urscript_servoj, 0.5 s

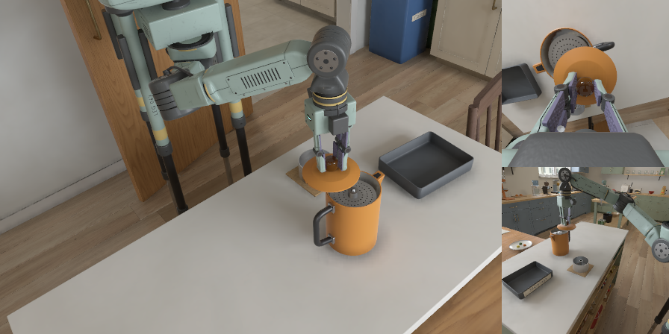R joints 29 110 -75 73 -75 109 -123, 784 96 225, 1 0 -100, -14 -99 0, 28. Torso joints 608. Base. Camera 1391 -292 854, -71 25 -66, 42 90 -12
servoj([0.5119, 1.9254, -1.3057, 1.2664, -1.3039, 1.9069, -2.1520])
rq_move(195)
set_torso([0.608])
set_base([0.000, 0.000, 0.0000])

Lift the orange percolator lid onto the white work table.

servoj([0.8819, 1.9019, -1.1989, 1.7056, -1.1752, 1.8692, -2.0526])
rq_move(253)
set_torso([0.607])
set_base([0.000, 0.000, 0.0002])
